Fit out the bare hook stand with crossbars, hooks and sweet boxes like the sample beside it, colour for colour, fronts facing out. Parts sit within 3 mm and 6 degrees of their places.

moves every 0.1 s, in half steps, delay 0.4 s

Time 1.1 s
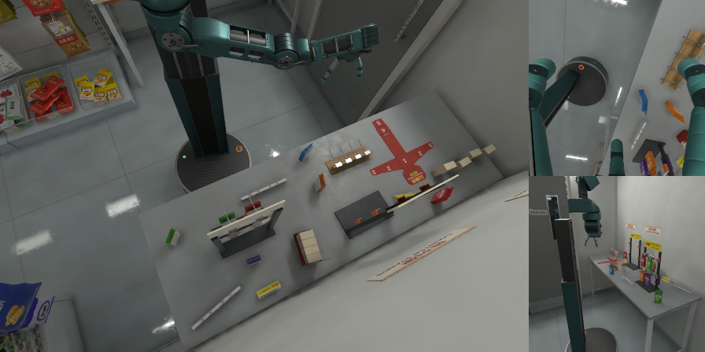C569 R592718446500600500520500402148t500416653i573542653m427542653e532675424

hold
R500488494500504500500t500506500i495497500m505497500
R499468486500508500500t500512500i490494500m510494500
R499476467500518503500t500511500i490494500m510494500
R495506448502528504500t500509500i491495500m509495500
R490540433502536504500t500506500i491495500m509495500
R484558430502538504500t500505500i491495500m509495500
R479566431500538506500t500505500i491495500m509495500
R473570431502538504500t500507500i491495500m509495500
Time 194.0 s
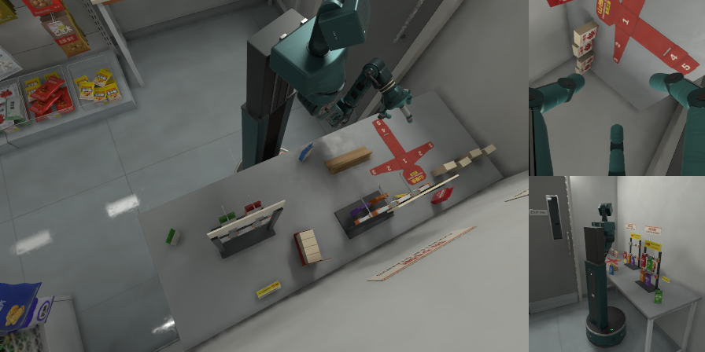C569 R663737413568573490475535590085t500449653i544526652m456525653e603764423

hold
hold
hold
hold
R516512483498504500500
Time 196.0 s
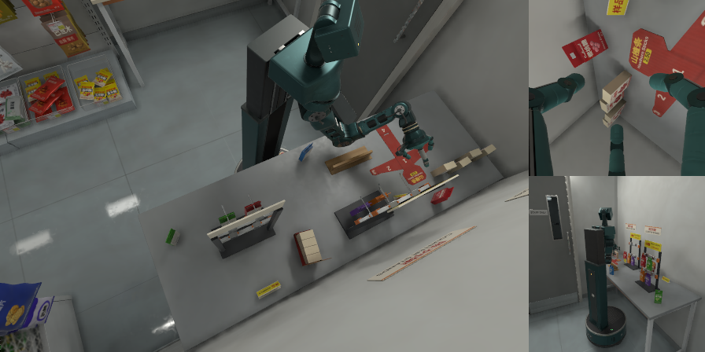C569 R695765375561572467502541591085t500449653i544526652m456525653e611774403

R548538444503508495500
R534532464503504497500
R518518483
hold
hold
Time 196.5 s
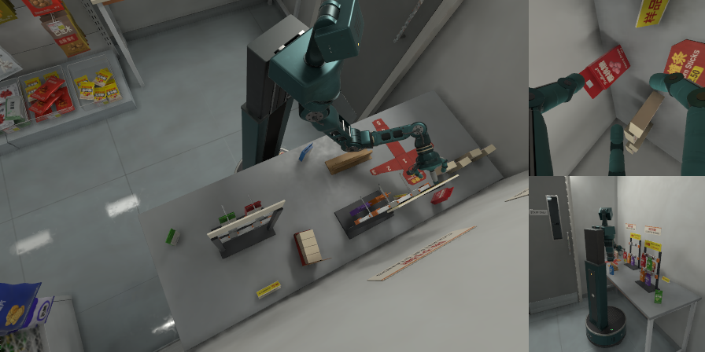C569 R711775355559571462515537592085t500449653i544526652m456525653e619767394

hold
hold
hold
hold
R502498500
hold
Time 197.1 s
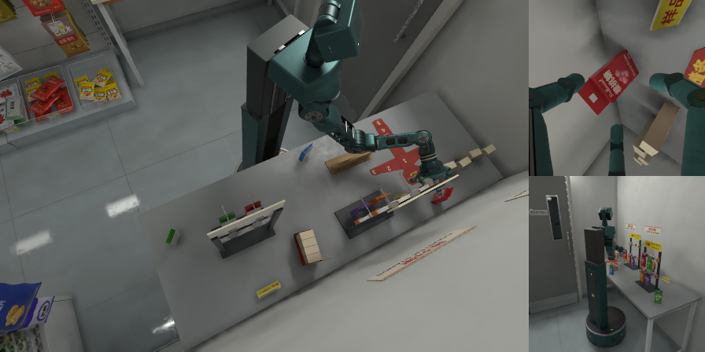C569 R716779350560571462517535592085t500449653i544526652m456525653e622765392

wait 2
R514518490
R528536480
R537546474
R537544476
R530536482498500500500
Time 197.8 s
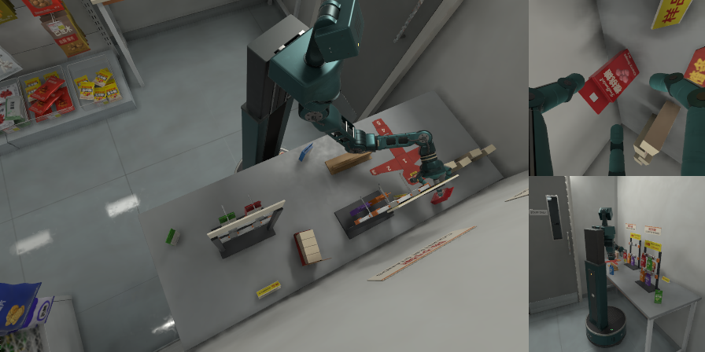C569 R716779350560571462517535592085t500449653i544526652m456525653e622765392

R521524486
R511512493
hold
hold
hold
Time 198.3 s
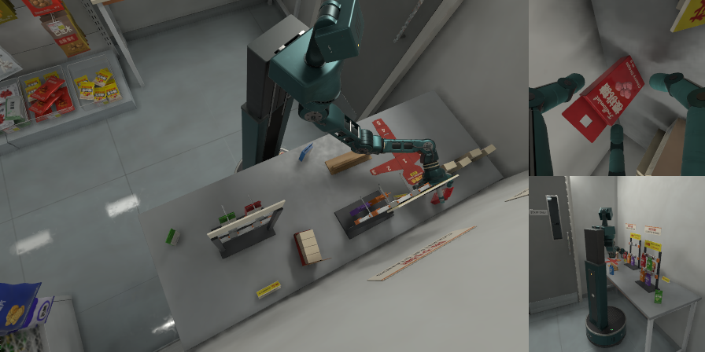C569 R724789345559571462517536592085t500449653i544526652m456525653e627759389

Rt500503500i498499500m502499500
Rt500508500i493496500m507496500
Rt500512500i490494500m510494500
Rt500512500i490494500m510494500
Rt500502500i498499500m502499500
Rt500505499i494497499m506496499
Rt500506498i492496498m509495498
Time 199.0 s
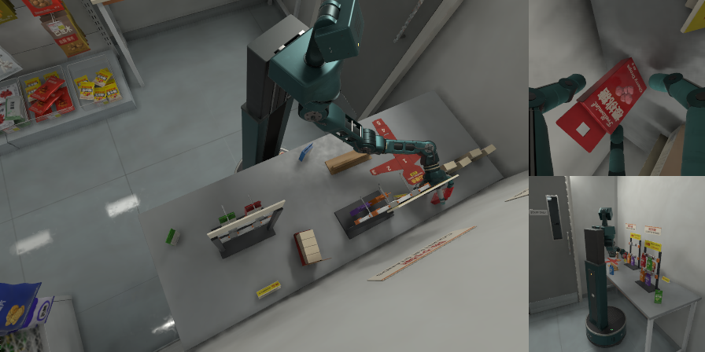C569 R725790344559571461517536592081t500452653i543525652m458524653e628757389

Rt500507498
Rt500508498i494496498m510494497
hold
Ri498499500
R500498500m509495498
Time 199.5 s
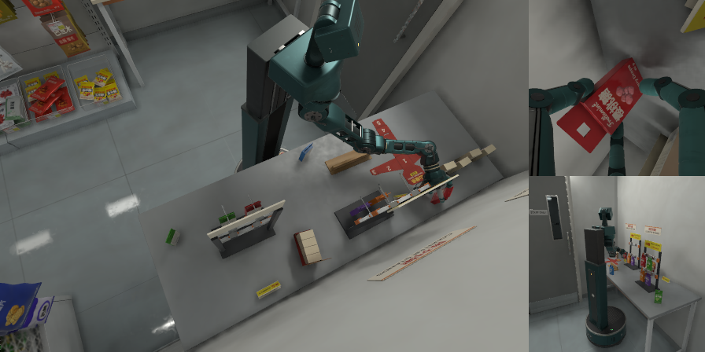C569 R725790344559571461517536592061t500461652i532518652m465520653e628757389

R500490500
R500478500
R500456500
R498434500
R483418504496500501500
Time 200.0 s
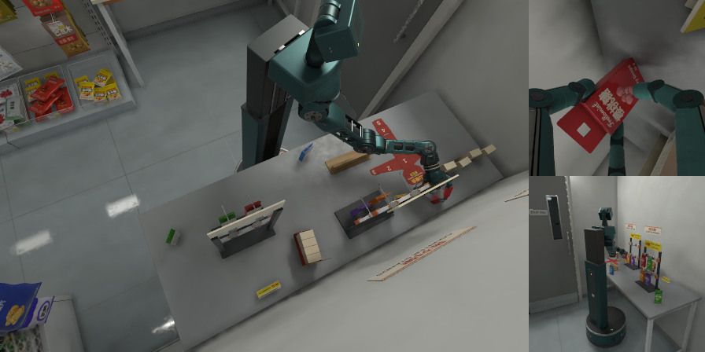C569 R725790344559571461517536592055t500462652i526515650m466520652e628757389

R461414510490502502500
R435426519487504505500
R417440521485504506500
R405456522487506507500
R400464519489510507500
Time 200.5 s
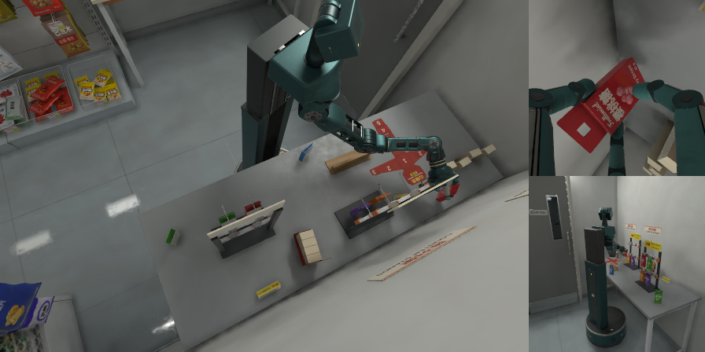C569 R724778344559570461517537591055t500462652i526515650m466520652e629757389

R397470518491512506500
R396472514493512506500
R396472512497514503500
R396468512500518502500
R398464514502522501500
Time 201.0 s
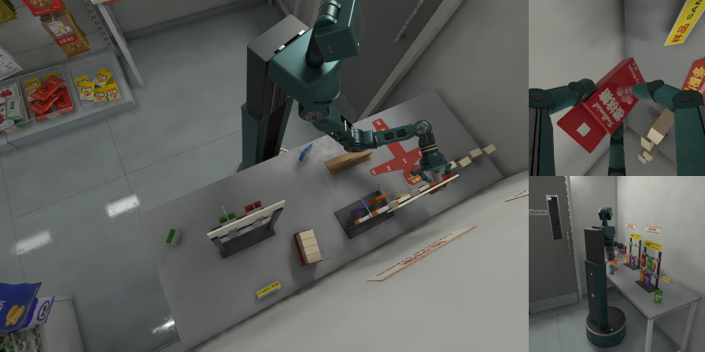C569 R703763349554569451519547586055t500462652i526515650m466520652e620767394

R400458513504524501500
R404454514507524496500
R406448513509526494500
R406448513506528492500
R404450512506528490500
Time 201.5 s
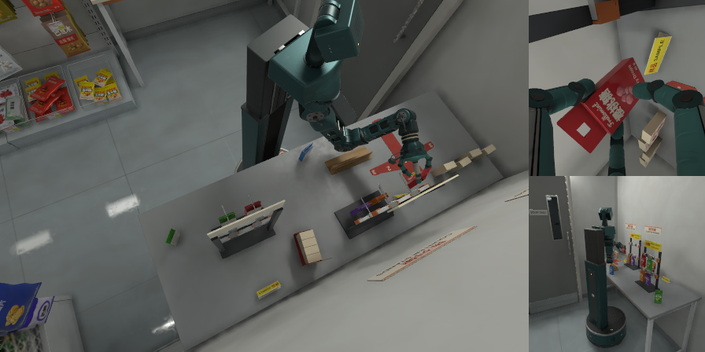C569 R676754352545569443529549582055t500462652i526515650m466520652e612773398

R403458500506526490500
R409466484508526490500
R442480465507520494500
R478490456503512497500
R500496467
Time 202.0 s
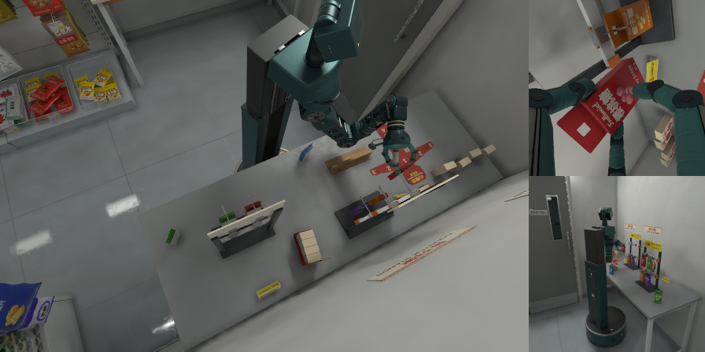C569 R651742356537570438549542576055t500462652i526515650m466520652e615770402

hold
hold
hold
R504502491498498500500
R508506482
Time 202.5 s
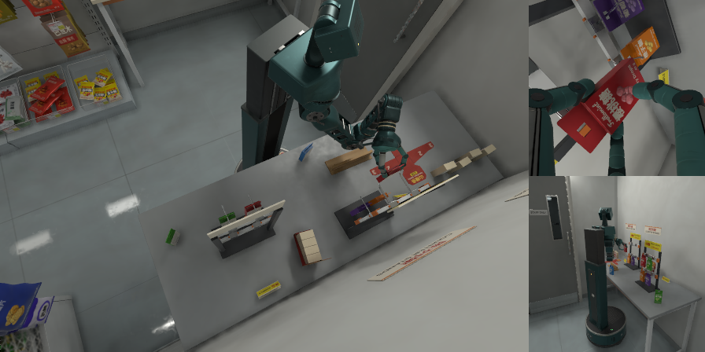C569 R639737349532571437561535571055t500462652i526515650m466520652e619767397

R509504479
R510502481
R513504478
R513506472
R514504467
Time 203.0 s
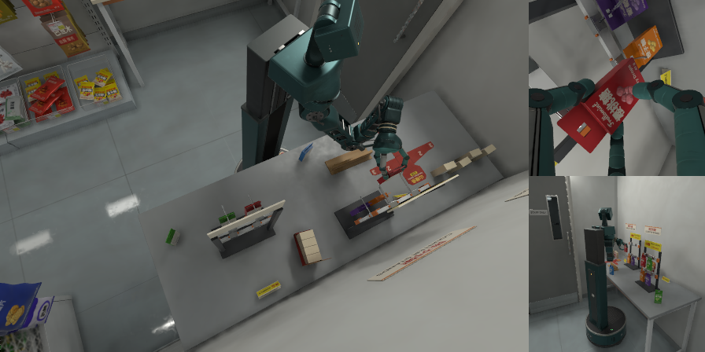C569 R640738347532570437560536571055t500462652i526515650m466520652e618768396

R514502467
R515502471
R514502476
R509502485
R502502493
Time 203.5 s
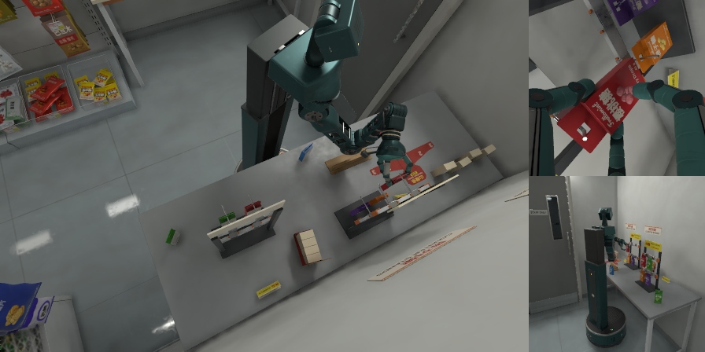C569 R643739340532570437560536571055t500462652i526515650m466520652e618768391

hold
hold
hold
Rt500504499m504497499
Rt500499500m501500500
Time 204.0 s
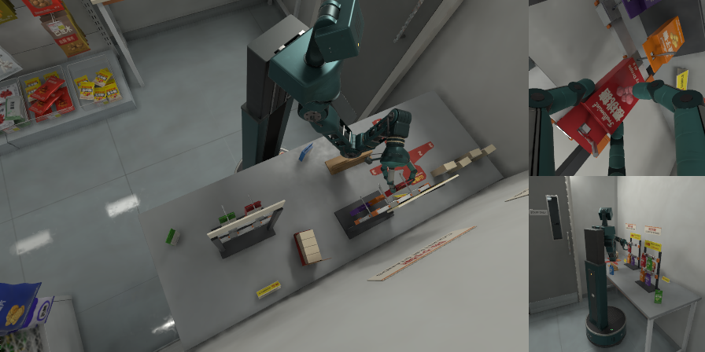C569 R646740335532570437560536571055t500462652i526515650m466520652e618768387

Ri501501500m499500500
R500500500t500498500i502501500m499501500
Rt500498500i503502500m498501500
Rt500498500i503502500m498501500
Rt500493500i511507501m493504500
Rt500494500i511507501m494503500
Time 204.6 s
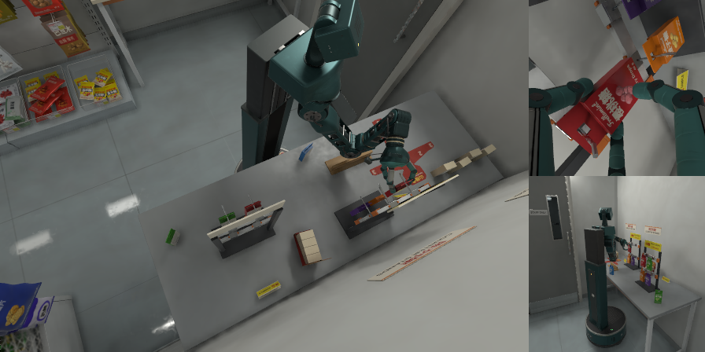C569 R646740335532570437560536571057t500460652i526515651m465520652e618768387

Rt500496500i510506501m497502500
Ri505503501
R497498505
R493494514i501501501
R487484528
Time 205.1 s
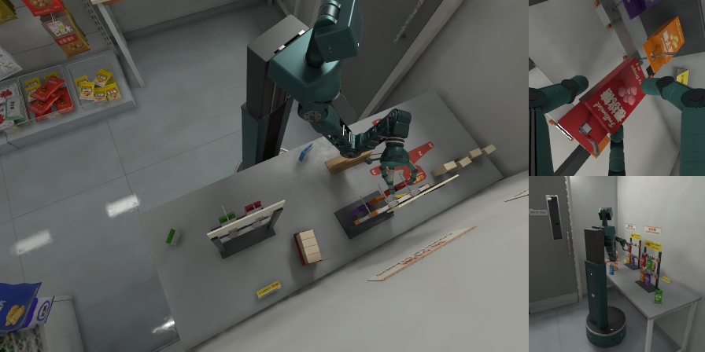C569 R646740335532570437560536571075t500453652i537521651m459524652e618768387

R478472543
R471464555
R468462562
R474470550
R486484526
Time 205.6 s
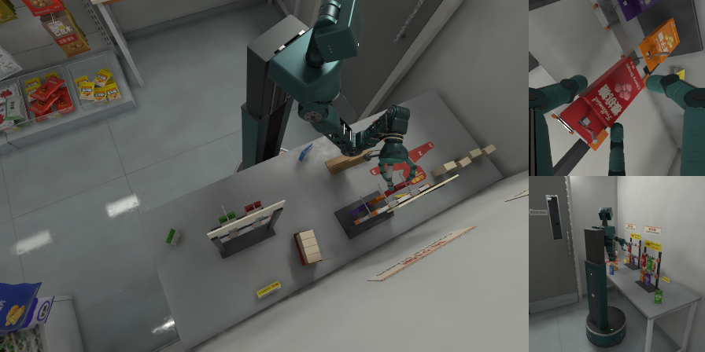C569 R644737339532570437560536571078t500453652i541523653m459524652e618768389

hold
hold
hold
hold
hold
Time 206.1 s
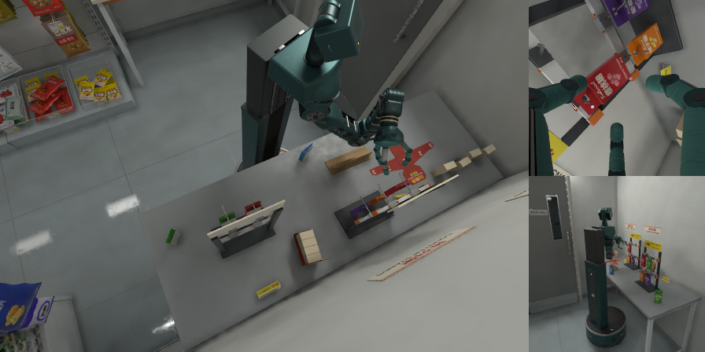C569 R638730350533570436560536571078t500453652i541524653m459524652e624762399

B498500505
B495500514
B492500525
R499500504 B488500535
B485499545
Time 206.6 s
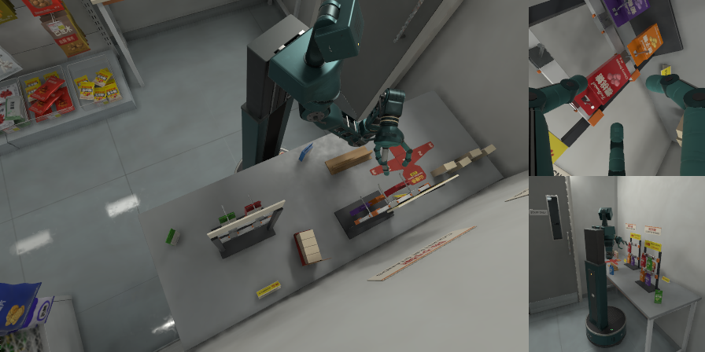C569 R638731350532570437560536571078t500453652i541524653m459524652e624762399

R499500504500498500500 B482499554
R498498502 B479499561
B477499567
B475498574
B473498579
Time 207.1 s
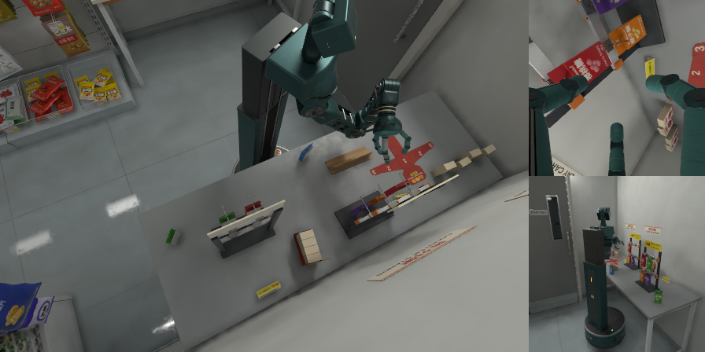C569 R640731365539570441552536577078t500453652i541524653m459524652e621762409

R500500502 B471498582
B471498584
B471498586
B471497586
B471497584
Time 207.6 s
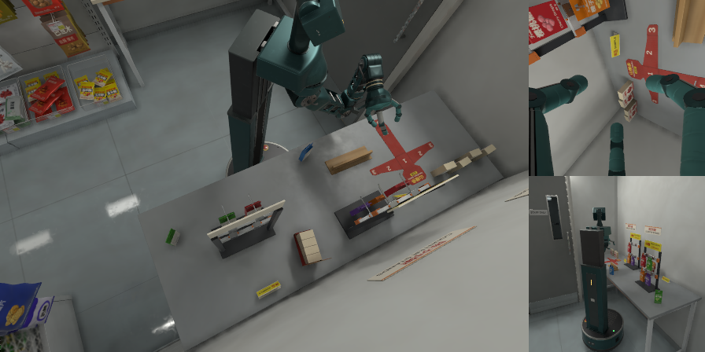C569 R638731398553570453530536588078t500453652i541524653m459524652e609762435

B472498580
B474498574
B476498571
B478498565
R501500498 B480498557
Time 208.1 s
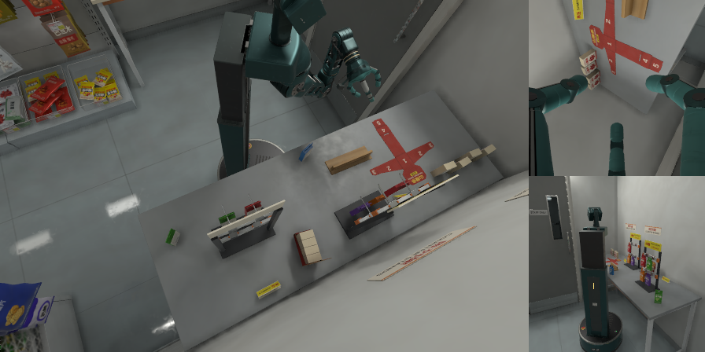C569 R625731435565570471502536593078t500453652i541524653m459524652e586762462

B483499549
B486499540
R503500497 B489499530
B493499521
B497499510
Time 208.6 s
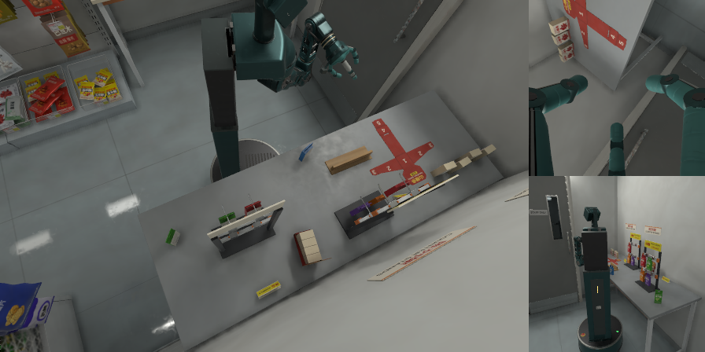C569 R608731459570570487480536591078t500453652i541524653m459524652e562762477

B497499502
R504502498 B493499498
B486499496
B479500492
B473500488
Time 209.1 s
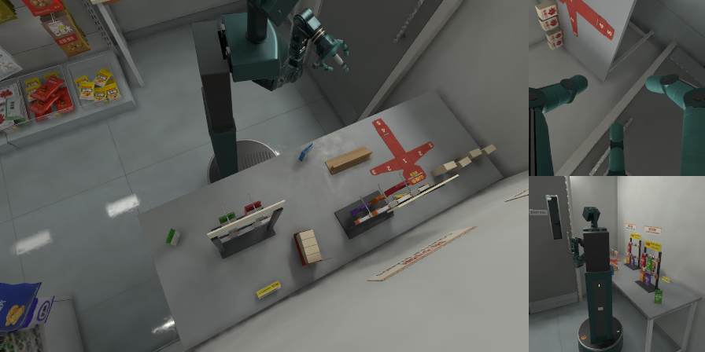C569 R600731466571570493473536589078t500453652i541524653m459524652e552762481

B466500485
B460500484
B454501481
B449501479
B444501479
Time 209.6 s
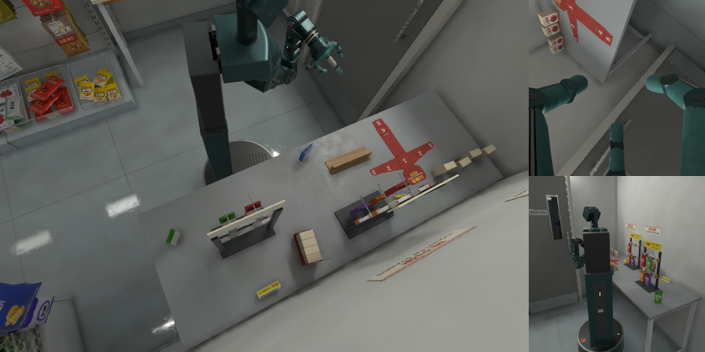C569 R592731463571570492474536589078t500453652i541524653m459524652e545762479

B439501478
B435502476
B432502475
B429502476
R500498500500502500500 B427502476
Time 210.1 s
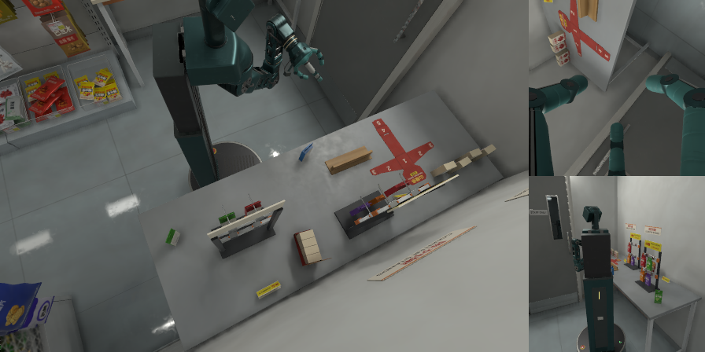C569 R569731452570570488479536591078t500453652i541524653m459524652e525762471

B425503475
B423503475
B422502476
B423502477
B423502476
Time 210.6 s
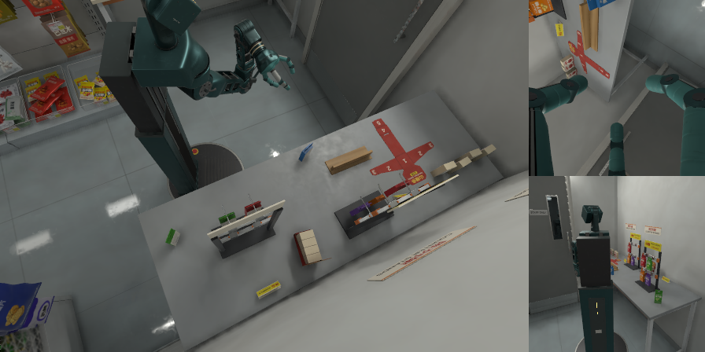C569 R536731439569570482488536592078t500453652i541524653m459524652e494762462

B424502476
R500502500 B426502478
B429502478
B432502480
B436502481
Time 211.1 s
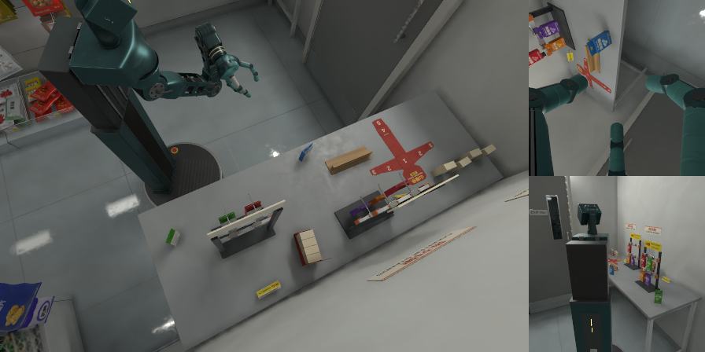C569 R498731429567570476496536593078t500453652i541524653m459524652e459762455

B439502482
R502500501 B444502484
B449501486
B455501488
B460501488
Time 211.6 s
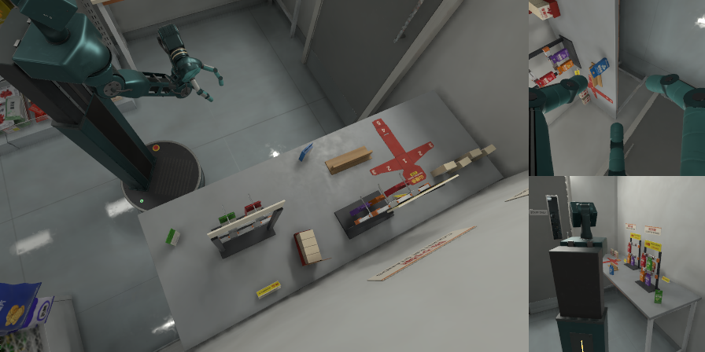C569 R464731422565570470504536593078t500453652i541524653m459524652e426762452

B466501489
B472501492
B479501495
B486501497
B493501498
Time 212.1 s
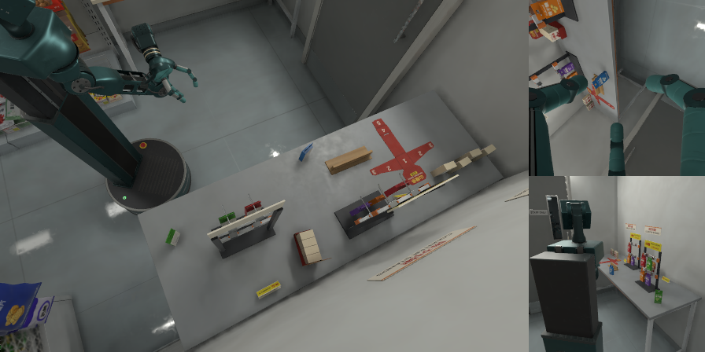C569 R440731420563570467509536593078t500453652i541524653m459524652e403762451

hold
hold
hold
hold
hold
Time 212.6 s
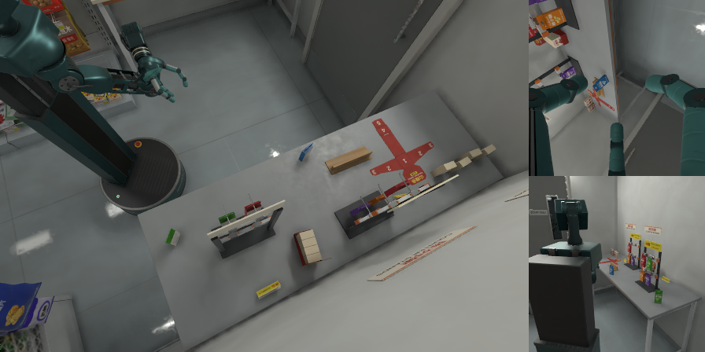C569 R432731420563570466510536593078t500453652i541524653m459524652e393762452

hold
hold
R503502497t500499500i501500500 B500500500
R516506480503506492500t500496500i504502500m497502500
R532514458507512486500
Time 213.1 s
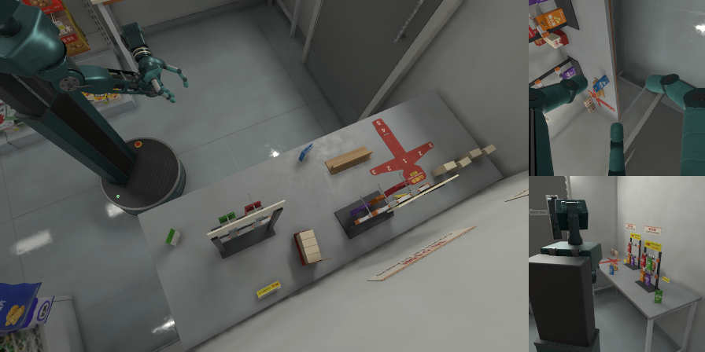C569 R432731419562570466510536593078t500453652i541524653m459524652e394762452

R547522434509518480500
R557528419513522475500
R556528412517522472500
R549528412517522470500
R540526414519520471500
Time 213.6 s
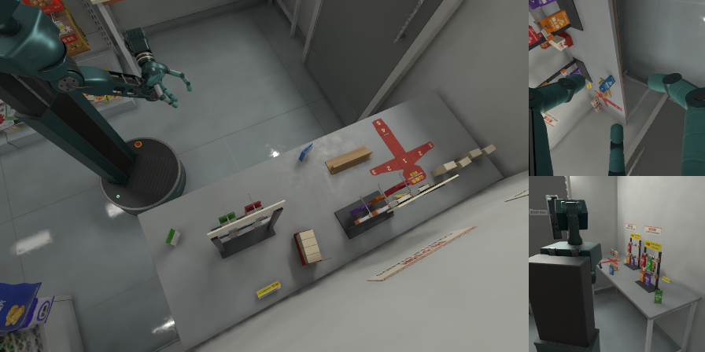C569 R437732414565567465517532593084t500450652i544525653m457525652e395764447

R534526419519520471500
R529522421521520471500
R526522424521518471500
R520520427521518471500
R517518430523518472500
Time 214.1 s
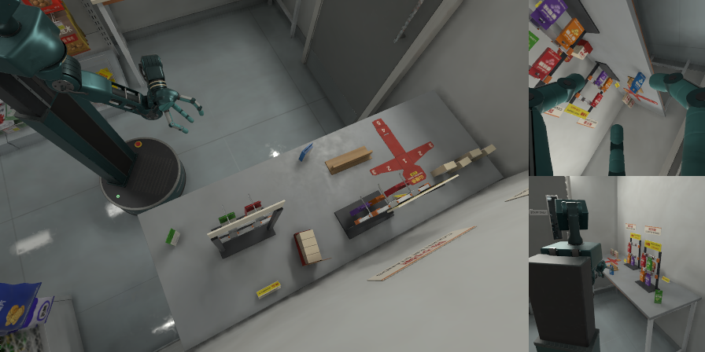C569 R450739391573556461540511591085t500449652i544526653m456525652e395771427

R512514432523516472500
R509514435522516474500
R507512439522516474500
R505510440523516472500
R502510441523516472500
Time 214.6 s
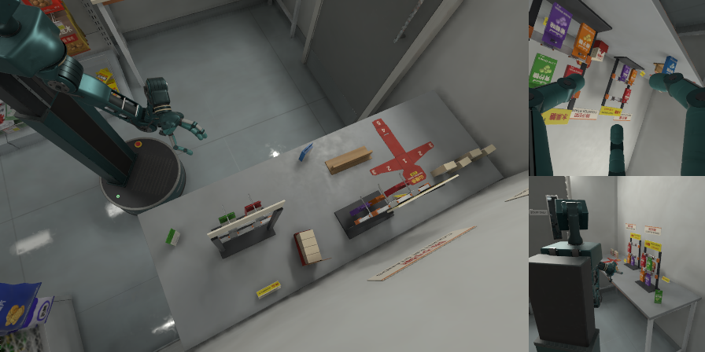C569 R456744372579545458554482582085t500449652i544526653m456525652e392775413

R500508442524516475500
R499506444524516475500
R498504446525516473500
R498506448525516473500
R496504447524516475500
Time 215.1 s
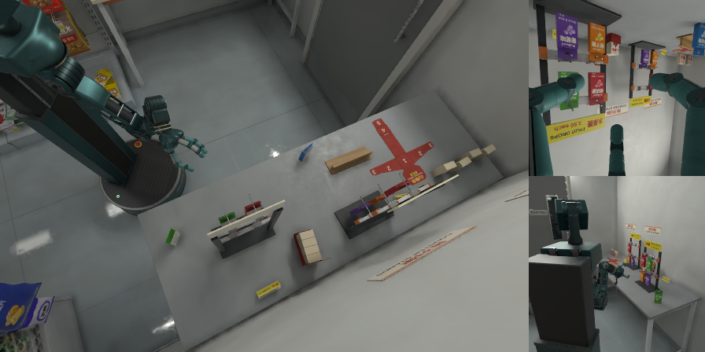C569 R457747356582534455557453568085t500449652i544526653m456525652e388776403

R493504449524516475500
R493502450526516475500
R492502452526516475500
R489502454526516475500
R489504454526516475500
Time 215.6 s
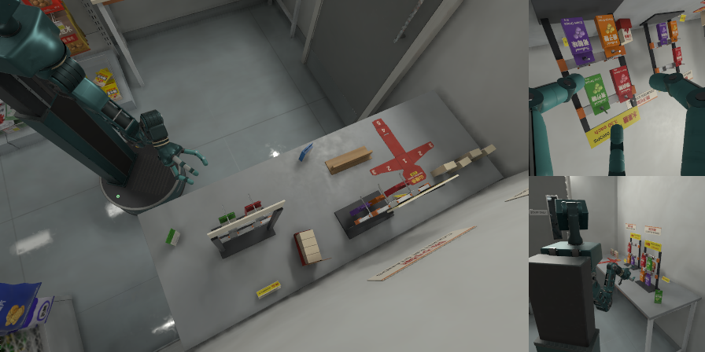C569 R457748342582525449551428546085t500449652i544526653m456525652e386776395

R489502455528516476500
R489502455527516478500
R486502457527516478500
R486504457527516478500
R487504461527514480500
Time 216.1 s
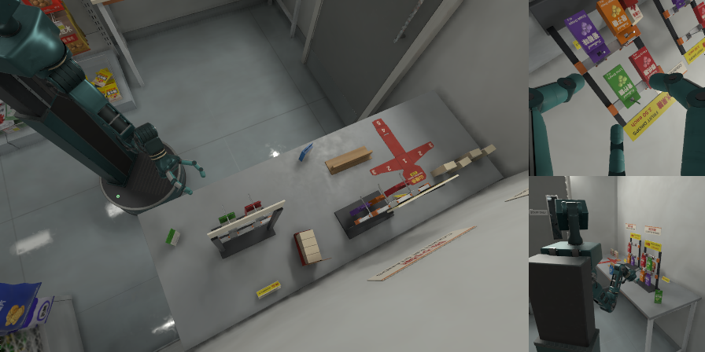C569 R454749330580520443537409521085t500449652i544526653m456525652e383776388

R492502476517508487500
hold
R500500500
hold
R499500497501502498500
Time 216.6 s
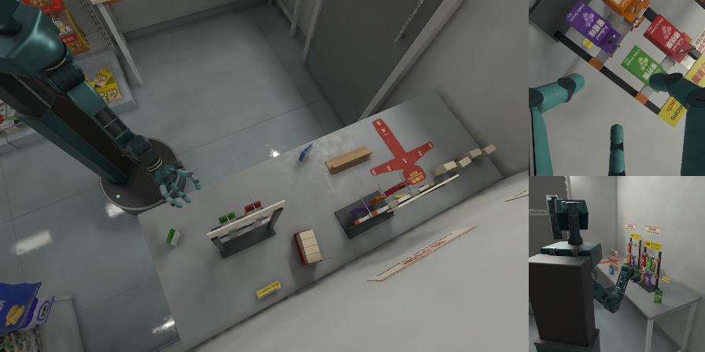C569 R451750319575520437520402494085t500449652i544526653m456525652e381774381

R493502485512506491500
R486506469523512485500
R482506462530514481500
R482508462531514479500
R481510465532514482500
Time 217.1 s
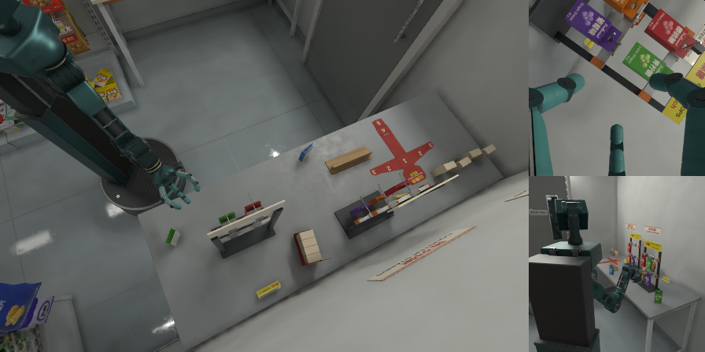C569 R450750318575519436518402492085t500449652i544526653m456525652e381774380

R478512466532516482500
R478512466531516484500
R477514468533514484500
R477514470533512484500
R474516471533514484500
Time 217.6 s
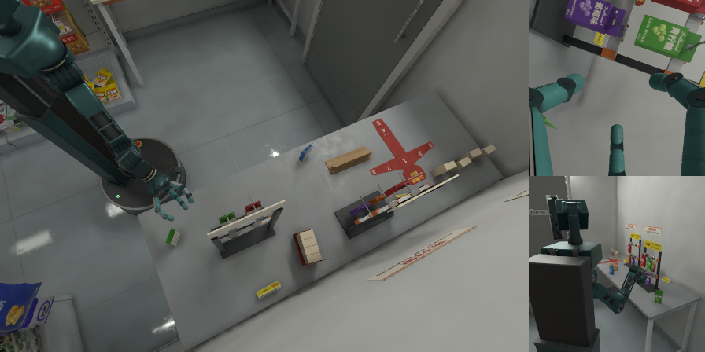C569 R446752309570525433499407465085t500449652i544526653m456525652e378772374

R474518473535514487500
R473518475536512488500
R474518478534512489500
R474520478534512489500
R473520482536512490500
